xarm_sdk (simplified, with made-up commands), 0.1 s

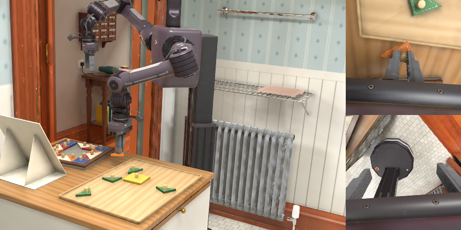R 423 -160 338, -4 3 -100, 10 -99 -4, 110. L 346 333 78, 0 0 -100, 67 74 0, 11. Base. Camera 631 2052 682, -27 -93 -25, -96 27 5
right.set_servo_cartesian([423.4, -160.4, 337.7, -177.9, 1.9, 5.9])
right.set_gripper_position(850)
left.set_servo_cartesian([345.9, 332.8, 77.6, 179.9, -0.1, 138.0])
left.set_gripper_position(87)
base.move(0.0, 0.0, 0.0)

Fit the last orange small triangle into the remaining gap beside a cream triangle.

right.set_servo_cartesian([423.1, -160.4, 337.9, -177.8, 1.8, 5.9])
left.set_servo_cartesian([357.6, 315.1, 77.8, 180.0, -0.1, 129.0])
left.set_gripper_position(3)
base.move(0.1, 0.1, 0.0)
